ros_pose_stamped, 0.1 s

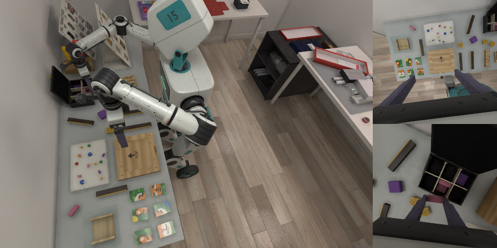R 552 -276 105, -1 1 -100, 24 -97 -1, 54. L 379 275 425, 0 0 -100, 0 -100 0, 128. Base. Camera 320 694 1121, -23 -47 -85, -95 29 10
right_pose: {position: {x: 0.5516, y: -0.2758, z: 0.1054}, orientation: {x: -0.992, y: -0.123, z: 0.005, w: 0.005}}
right_gripper: {position: 0.0536}
left_pose: {position: {x: 0.3787, y: 0.2753, z: 0.4252}, orientation: {x: -1.000, y: 0.001, z: 0.000, w: 0.001}}
left_gripper: {position: 0.1280}
base: {forward: 0.0000, left: 0.0000, turn_left: 0.000}

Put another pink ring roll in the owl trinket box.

right_pose: {position: {x: 0.5823, y: -0.2934, z: 0.0977}, orientation: {x: -1.000, y: -0.011, z: -0.002, w: 0.000}}
right_gripper: {position: 0.0476}
left_pose: {position: {x: 0.3787, y: 0.2754, z: 0.4253}, orientation: {x: -1.000, y: 0.001, z: 0.000, w: 0.000}}
